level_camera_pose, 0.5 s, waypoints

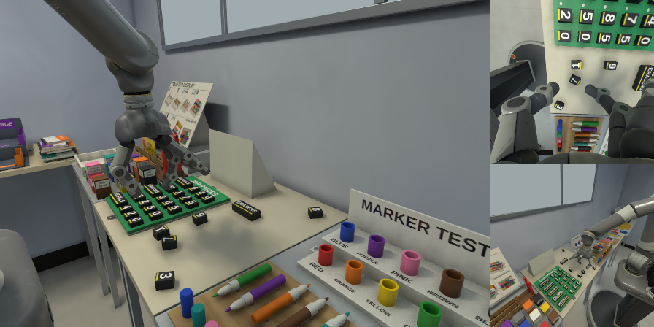R -224 252 625, 0 100 0, 81 0 59, 48, tips 0 -37 176, 30 124 157, 0 35 178, -30 125 157. Base. Camera 1253, -1 32 95, 100 3 0
R444563406500600500581500559048t500500500i500500500m500500500r500500500 B500500500

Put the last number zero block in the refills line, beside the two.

done
